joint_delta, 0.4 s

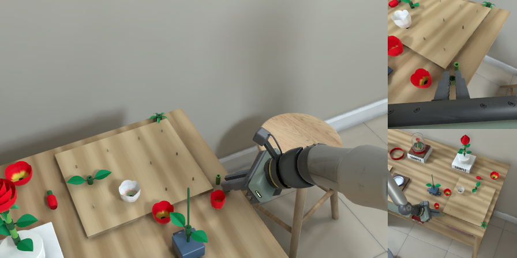R joints 7 57 -55 125 148 45 63, 390 -457 30, 46 -60 -65, -79 -61 0, 10. Torso joints 484. Base. Camera 764 122 849, -32 -64 -69, -90 44 1

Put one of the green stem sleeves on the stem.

R460389469500395431523498 T501
